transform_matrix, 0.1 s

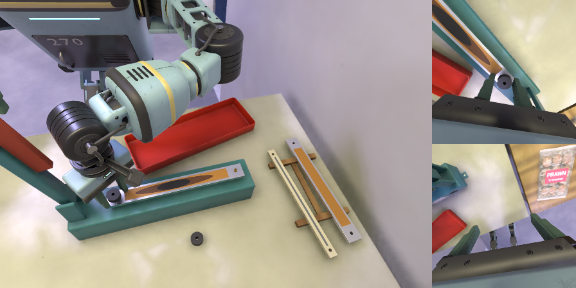R 464 -115 242, 0 0 -100, 0 -100 0, 110. L 591 139 101, 0 0 -100, 73 -68 0, 38. Base. Camera 874 311 636, -60 8 -79, 8 100 4
right matrix: 1.000 -0.001 0.000 0.464 -0.001 -1.000 0.000 -0.115 0.000 0.000 -1.000 0.242; gripper: 0.110
left matrix: 0.683 0.730 0.002 0.591 0.730 -0.683 0.001 0.139 0.002 0.000 -1.000 0.101; gripper: 0.038
base: 0.000 0.000 0.000

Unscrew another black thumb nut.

right matrix: 1.000 0.000 0.001 0.464 0.000 -1.000 0.000 -0.115 0.001 0.000 -1.000 0.242
left matrix: 0.734 0.680 -0.001 0.591 0.680 -0.734 0.010 0.139 0.006 -0.008 -1.000 0.101; gripper: 0.040
